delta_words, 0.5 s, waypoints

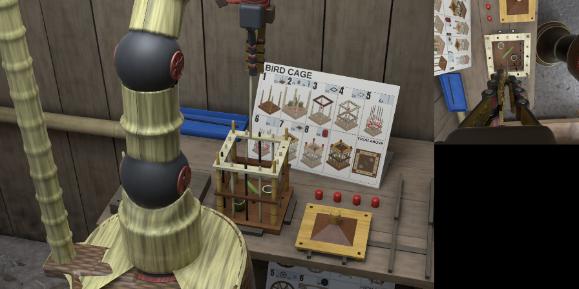R 55 812 1467, -2 100 -1, -29 -1 -96, 5. Base. Camera 1261, -3 58 81, 100 4 0

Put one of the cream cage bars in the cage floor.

R right 79 down 5 near 3 tipright 1 close 5 B500500500
